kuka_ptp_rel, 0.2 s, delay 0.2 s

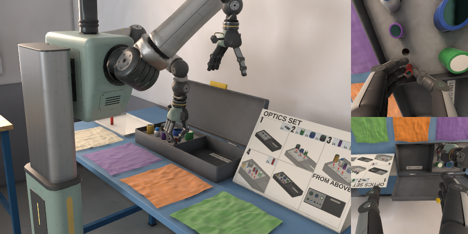R joints -32 146 52 99 -84 45 52, 502 -249 409, 0 0 -100, 0 100 0, 126, tips 0 -75 145, 23 74 147, 0 74 147, -23 74 147. L joints 100 2 -115 96 -66 11 -16, 444 -33 76, -6 3 -100, 94 -34 -7, 11, tips 0 14 144, 23 -11 145, 0 -15 147, -23 -12 145. Torso joints 787. Base. Camera -597 -1107 647, 66 69 -30, 72 -69 2

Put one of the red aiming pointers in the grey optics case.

L: GRIP(13.4)
L: SET_thumb({thumb_x 0.0, thumb_y 3.6, thumb_z 0.6})
L: SET_index({index_x 0.0, index_y -1.1, index_z 0.0})
L: SET_middle({middle_x 0.0, middle_y -5.5, middle_z 1.5})
L: SET_ring({ring_x 0.0, ring_y -1.1, ring_z 0.0})
